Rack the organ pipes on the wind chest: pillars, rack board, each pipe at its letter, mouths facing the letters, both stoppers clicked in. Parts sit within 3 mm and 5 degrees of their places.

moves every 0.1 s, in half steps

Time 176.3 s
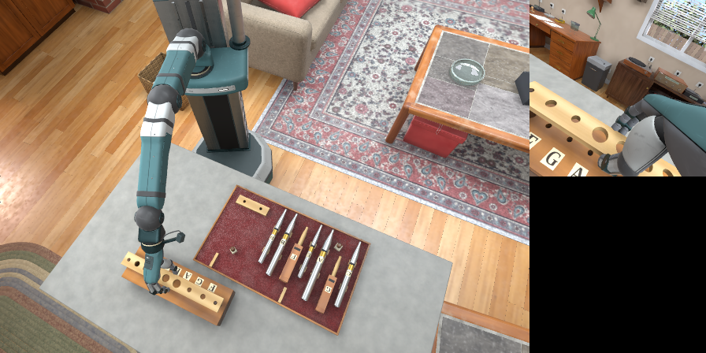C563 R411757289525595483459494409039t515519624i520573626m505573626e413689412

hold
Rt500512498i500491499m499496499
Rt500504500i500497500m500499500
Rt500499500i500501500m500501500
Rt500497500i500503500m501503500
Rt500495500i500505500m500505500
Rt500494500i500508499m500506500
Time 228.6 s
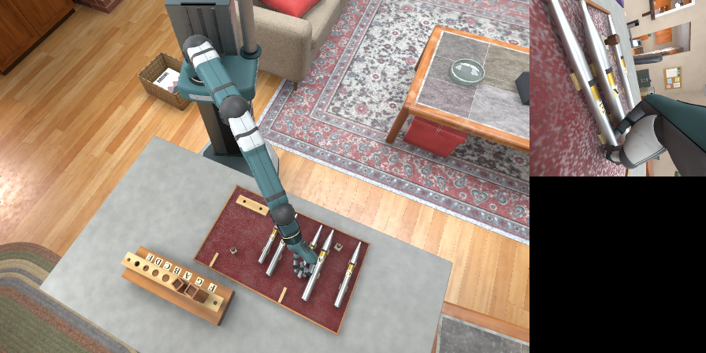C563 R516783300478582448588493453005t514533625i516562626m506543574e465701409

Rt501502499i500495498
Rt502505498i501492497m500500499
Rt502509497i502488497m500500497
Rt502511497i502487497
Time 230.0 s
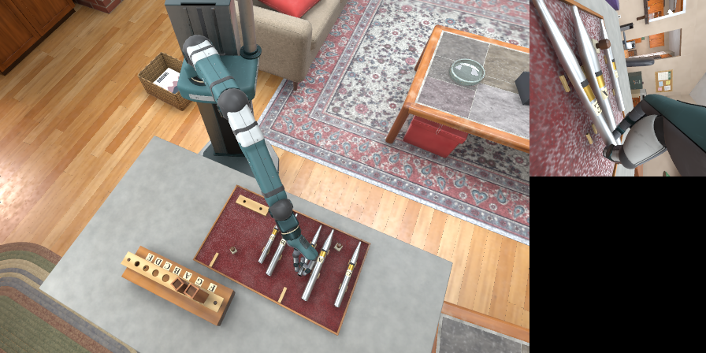C563 R516777300481578440588487455004t515533624i516560626m506544565e465692410

R500442511474494496500m500500501
R502446511467492496500t500505498
R502454511465492497500
R502458511463492501500t500506498i500494498m500500501
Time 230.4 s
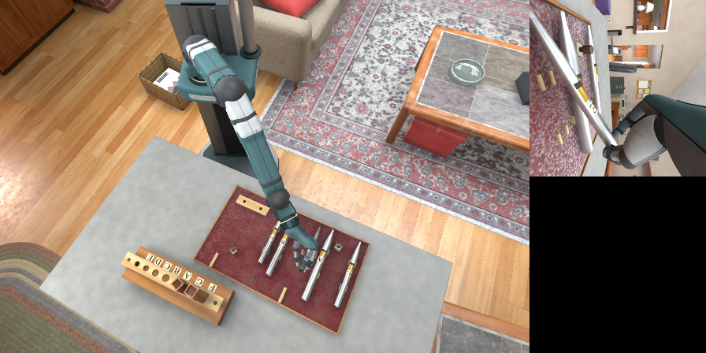C563 R517766302485565425590477462005t515533624i516560626m506544566e465682413

R503456514463492503500t501507498i501493498
R504458517464492505500t501508498i501492498m500501499
R506460517466494506500t501510497i502491497m500501498
R506464517464494510500t501511497i501490497
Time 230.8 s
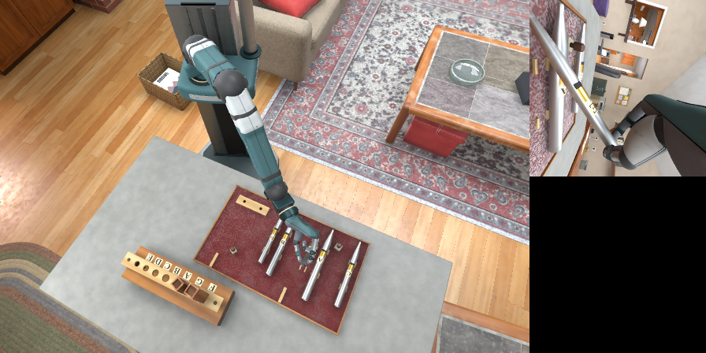C563 R518755305489540409593471476004t515533624i516560626m507545565e465678415

R506464517463494512500t501509497i501491497m500500498
R506466517465496512500t501510497i501490497
R508468518466496515500t501511497
R510472519466498515500t501508498i501493498
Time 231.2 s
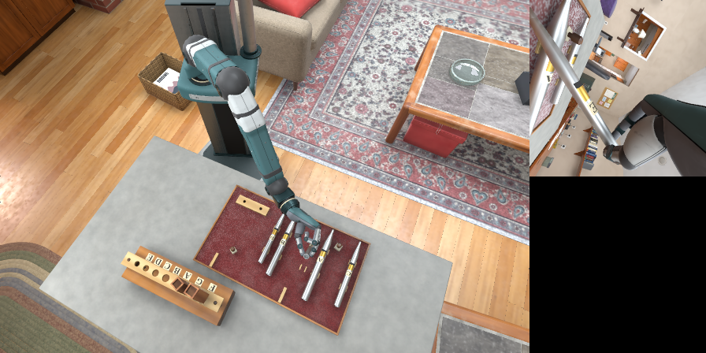C563 R520747308490517402595474485004t515533624i516559626m507545563e467677416

R510474519466500515500t501505499i501496499m500500501
R506474513466502517500i501495499m500500502
R503472508468504518500
R501472503468506518500t500505499m500500502
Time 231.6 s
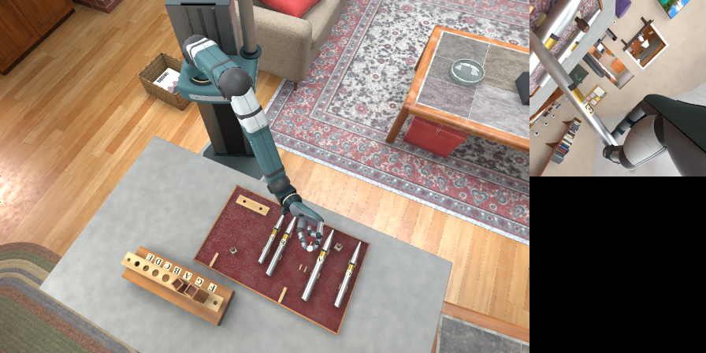C563 R521741311489492401598483491005t515533624i516560626m507545564e469679416

R500470500468506518500
R501468498470508516500
R501468498473508515500
R501476498476506512500
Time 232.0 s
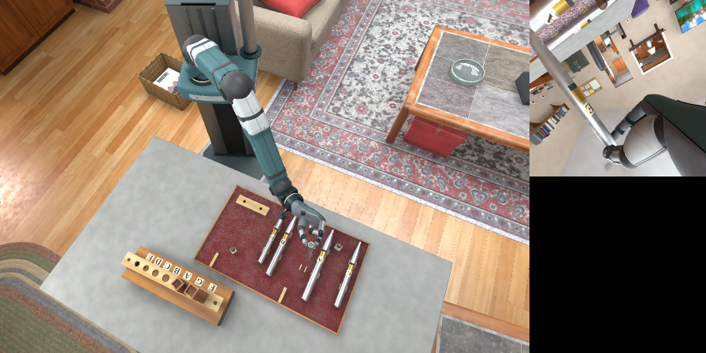C563 R522732312487466407599495488005t515533624i516560626m507545566e469681416

R501484498484504509500
R500492500492502503500
R500494500
hold
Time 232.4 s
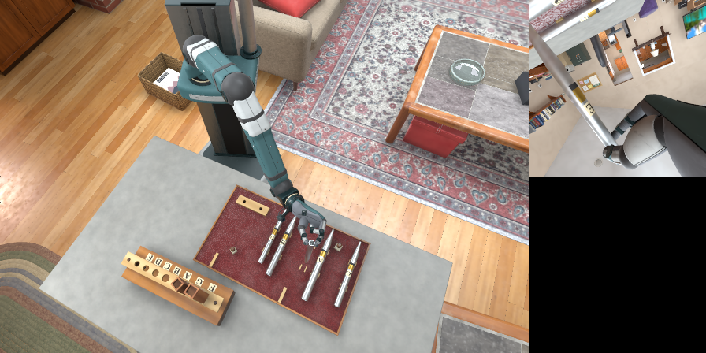C563 R522730312486459410599497486005t515533624i516560626m507545566e470683415

hold
R487494501500502500500
R473486503500504500500
R459478501500504500500
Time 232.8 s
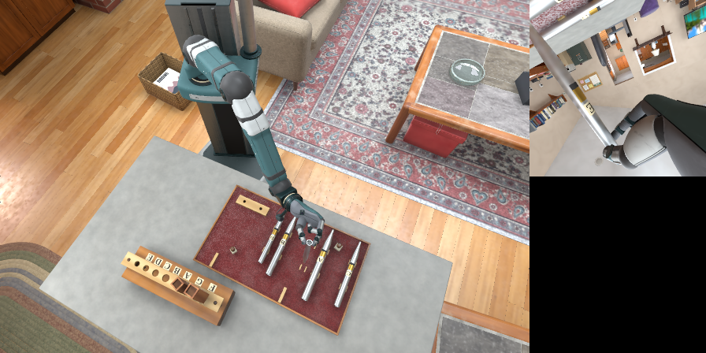C563 R520729312486458410599497485005t515533624i516560626m507545566e468681415

R448474502500506500500
R435468503500508500500
R423462505500510500500
R413456503501512498500t500506498
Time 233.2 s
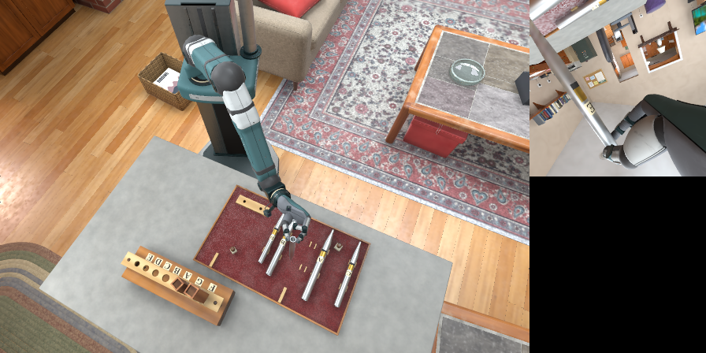C563 R509723313481459411598498481005t515533624i516560626m507545566e463671417

R407452503501512498500t501507498i501493498
R402454504503514499500t501508498i501492497m500500499
R400458505502514501500t500509498i501491497m500500498
R398468504500514500500t500510497i501490496
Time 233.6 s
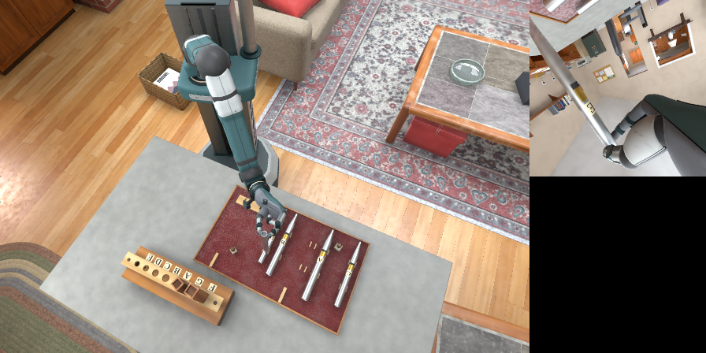C563 R486712314472460413596498471004t515533624i516559626m507545565e454660420

R394478503501516498500t501511497m500500498
R392488502501516498500
R392490504501516498500
R392494504501518498500
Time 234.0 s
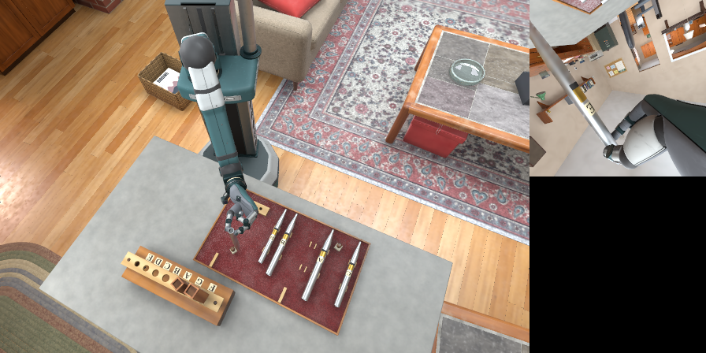C563 R464709315462461416592497460004t514533624i516559625m507545563e445654421

R392494504501518498500
R389494505500518500500t501509497i501492498
R389494505500518500500t501510497i502491497
R391494506501518498500t501509497i502492497
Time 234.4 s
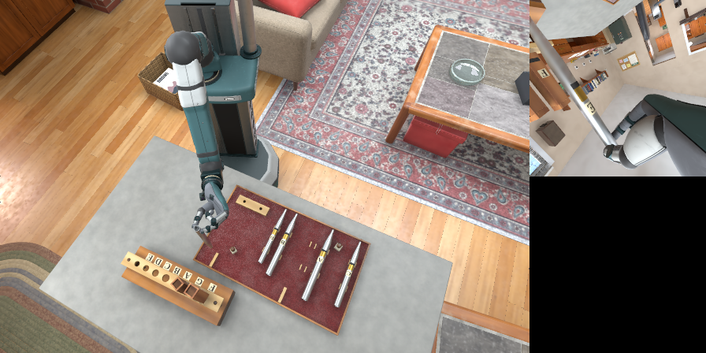C563 R444708317453462421587497450004t514534624i516560626m507545563e436651422

R392494504501518498500t500507498i501492498
R392494504501518498500t500504499i500496499
R391494506501518498500m500500502
R391494506501518498500i501495499
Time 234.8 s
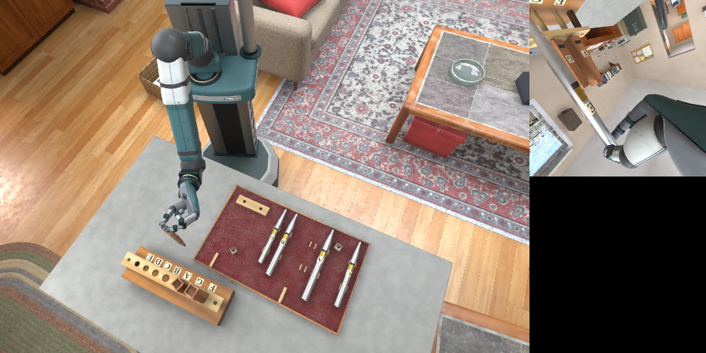C563 R419707318441463428579496438004t514533624i516560626m507545563e428649423

R392494504501518498500m500500503
R394494503501518498500
R399496496500518500500
R416498479500514500500t501506498i501494498
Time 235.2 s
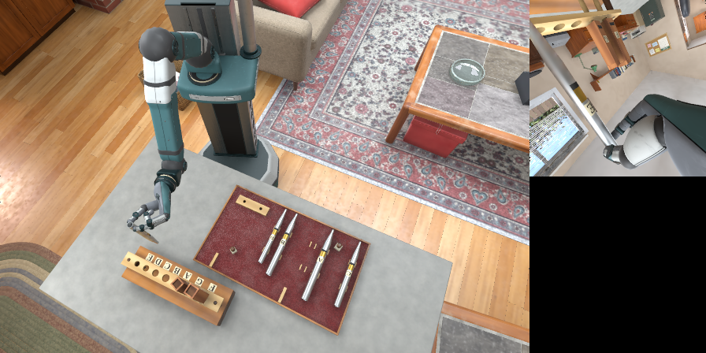C563 R397706319432463436570496429004t514533624i516560626m507545566e420649424

R436502461501510498500i500494498
R457506456
R473506458500504500500t501507498i501493498m500500499
R484506464t501508498i501492498m500500498
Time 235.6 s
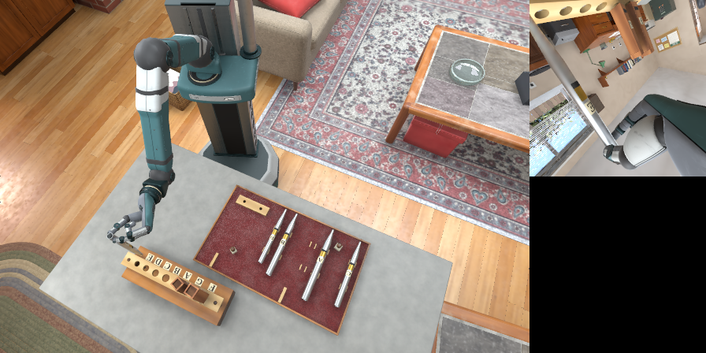C563 R387707310429464440566496425004t515533624i516560626m507545566e416654420

R488508470t501509498i502490497m500500497
R490510475i501492497
R493510480t501505499i501495499
R496508488i500496499m500500501
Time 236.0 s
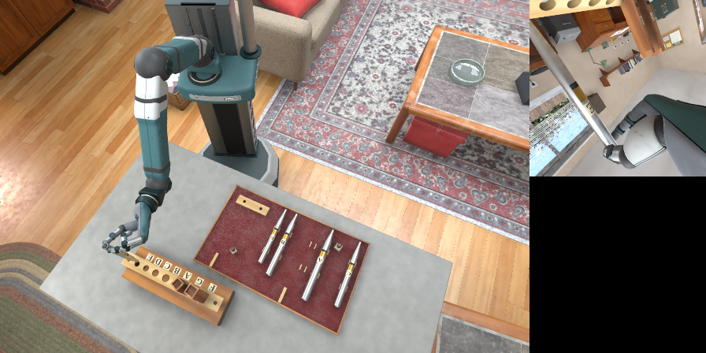C563 R384708305429464440566496425004t515533624i516559625m507545563e414659417

Rt500505499m500500502
Rm500500503
hold
R500498500502500501500
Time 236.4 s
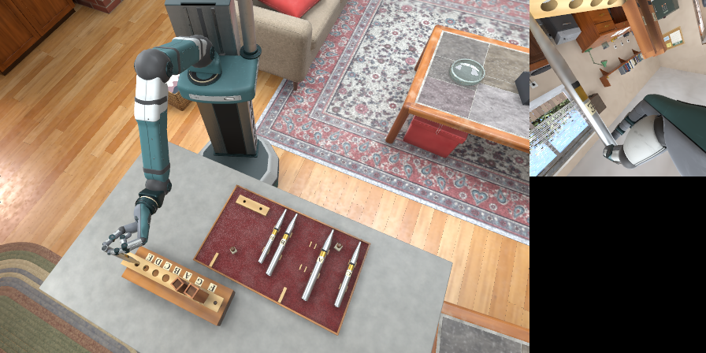C563 R384709304429464440566496425004t514533624i515560626m507545566e414659416

hold
R499498502503502503500
R499502502
R499506502501500503500
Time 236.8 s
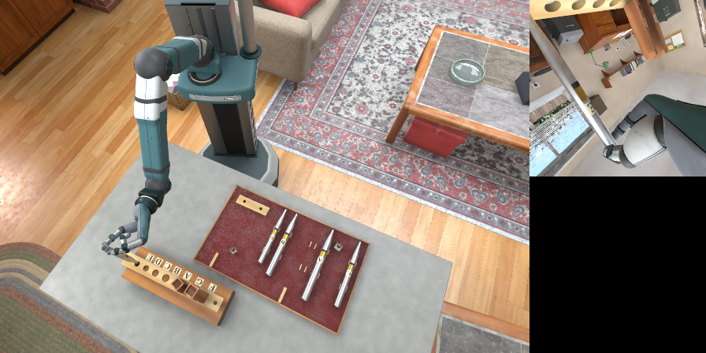C563 R384709304429464440565498424004t514533624i515560626m507545566e414659417

R499510502
R500510500
R500508500
hold
